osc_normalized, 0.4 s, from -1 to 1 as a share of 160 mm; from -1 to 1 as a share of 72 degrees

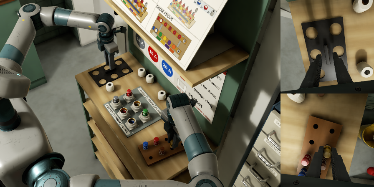R 559 -217 65, 0 0 -100, -5 -100 0, 20. L 599 323 55, 1 0 -100, -6 -100 0, 30. Base. Camera 54 -696 1202, 37 52 -77, 81 -59 -1

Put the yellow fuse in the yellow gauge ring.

[0.005, 0.256, 0.299, 0.000, 0.000, 0.000, 1.00, 0.000, 0.000, 0.000, 0.000, 0.000, 0.000, 0.54, 0.000, 0.000, 0.000]
